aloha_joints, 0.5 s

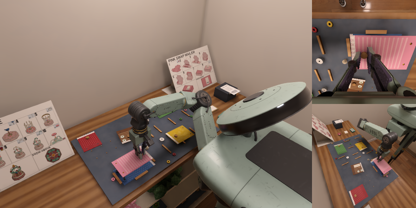R joints 42 111 -60 122 -56 102 -89, 522 153 913, 0 1 -100, 1 100 1, 15. Torso joints 500. Base. Camera -26 522 1685, 62 -51 -60, -64 -77 1
[0.725, 1.936, -1.041, 2.129, -0.970, 1.778, -1.560, 0.13, 0.500, 0.000, 0.000, 0.000]

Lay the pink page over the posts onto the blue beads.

[0.731, 1.886, -1.113, 2.204, -1.043, 1.721, -1.542, 0.05, 0.500, 0.000, 0.000, 0.000]
